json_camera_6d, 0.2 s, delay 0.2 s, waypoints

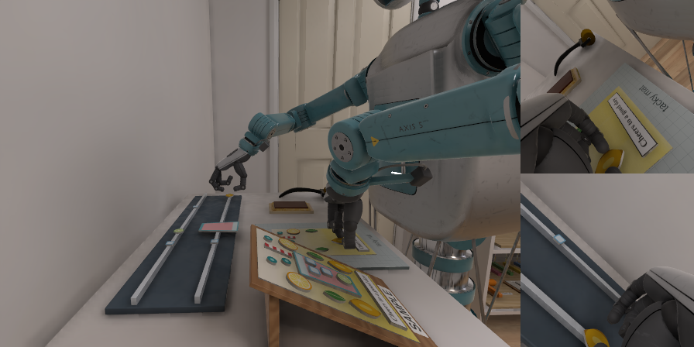R -94 58 848, 1 99 17, -100 1 -2, 14, tips 17 26 106, 17 68 107, 6 43 74. L 148 129 509, 0 99 17, 3 17 -98, 10, tips 17 -29 107, 18 -64 108, 6 -44 63. Base. Camera 234, -1 -98 -17
{"right": {"position": [-0.094, 0.058, 0.848], "rotation": [0.026, 0.167, -0.986, -1.000, 0.014, -0.024], "gripper": 0.014, "thumb": [0.017, 0.026, 0.106], "index": [0.017, 0.068, 0.107], "middle": [0.006, 0.043, 0.074]}, "left": {"position": [0.148, 0.129, 0.509], "rotation": [1.000, -0.009, 0.029, 0.030, 0.172, -0.985], "gripper": 0.010, "thumb": [0.017, -0.029, 0.107], "index": [0.018, -0.064, 0.108], "middle": [0.006, -0.044, 0.063]}, "base": [0.000, 0.000, 0.000]}

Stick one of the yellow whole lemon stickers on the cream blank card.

{"right": {"position": [-0.094, 0.058, 0.848], "rotation": [0.039, 0.168, -0.985, -0.999, 0.015, -0.037], "gripper": 0.014, "thumb": [0.017, 0.026, 0.106], "index": [0.017, 0.069, 0.108], "middle": [0.006, 0.043, 0.073]}, "left": {"position": [0.150, 0.143, 0.512], "rotation": [0.999, -0.011, 0.035, 0.036, 0.172, -0.984], "gripper": 0.000, "thumb": [0.018, -0.034, 0.104], "index": [0.018, -0.061, 0.106], "middle": [0.006, -0.044, 0.063]}, "base": [0.000, 0.000, 0.000]}
